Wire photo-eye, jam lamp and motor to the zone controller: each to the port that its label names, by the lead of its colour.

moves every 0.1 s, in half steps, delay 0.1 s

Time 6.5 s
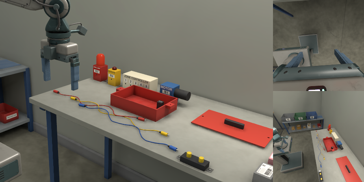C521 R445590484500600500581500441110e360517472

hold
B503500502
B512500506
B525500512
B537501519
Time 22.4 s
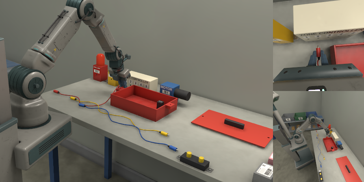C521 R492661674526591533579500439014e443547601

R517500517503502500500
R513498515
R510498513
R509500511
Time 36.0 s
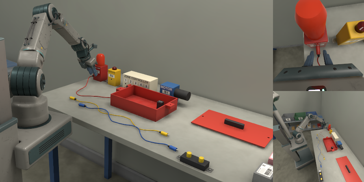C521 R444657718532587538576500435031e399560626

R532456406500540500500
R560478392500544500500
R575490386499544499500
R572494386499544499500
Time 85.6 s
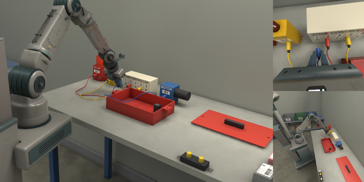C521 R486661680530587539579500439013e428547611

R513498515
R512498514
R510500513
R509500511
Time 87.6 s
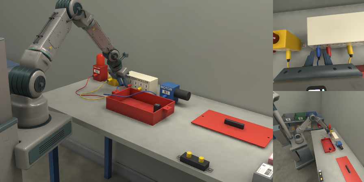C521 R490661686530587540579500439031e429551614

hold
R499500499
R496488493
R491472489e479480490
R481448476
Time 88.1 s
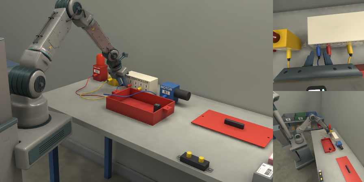C521 R490660685530587539579500439031e429550614

R470430465
R461420448
R455424437
R451434436
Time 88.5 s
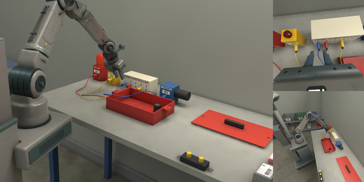C521 R484646678530587540579500439031e420539605

R452444440
R465460455
R478476471499500499500
R491490486
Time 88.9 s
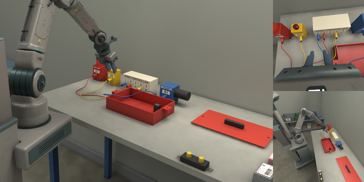C521 R474634665530587540579501439031e411528592

hold
hold
hold
hold
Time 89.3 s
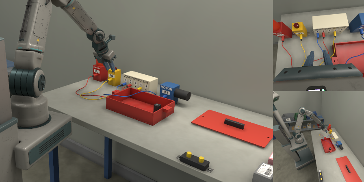C521 R473633664531587540579500439031e409527590

hold
hold
hold
hold
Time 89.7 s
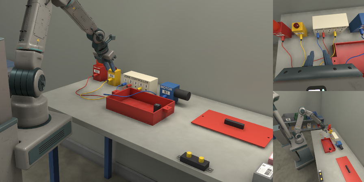C521 R473633664531587539579500439031e409527590

hold
hold
hold
hold
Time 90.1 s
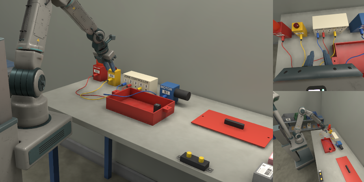C521 R473633664531587539579500439031e409527590

done
